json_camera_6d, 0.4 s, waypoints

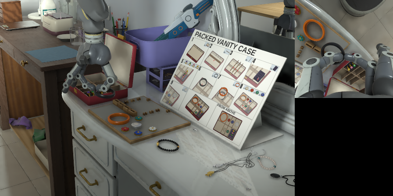R -180 -28 1421, -2 92 39, -95 -14 29, 2, tips 0 -15 158, 30 103 173, 0 11 159, -30 103 172. Camera 613, 2 -92 -39
{"arm": {"position": [-0.180, -0.028, 1.421], "rotation": [-0.324, 0.363, -0.873, -0.946, -0.142, 0.292], "gripper": 0.002, "thumb": [0.000, -0.015, 0.158], "index": [0.030, 0.103, 0.173], "middle": [0.000, 0.011, 0.159], "ring": [-0.030, 0.103, 0.172]}}

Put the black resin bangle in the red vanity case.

{"arm": {"position": [-0.205, -0.098, 1.561], "rotation": [-0.544, 0.318, -0.776, -0.830, -0.334, 0.445], "gripper": 0.000, "thumb": [0.000, -0.012, 0.156], "index": [0.030, 0.103, 0.173], "middle": [0.000, 0.007, 0.157], "ring": [-0.030, 0.103, 0.173]}}
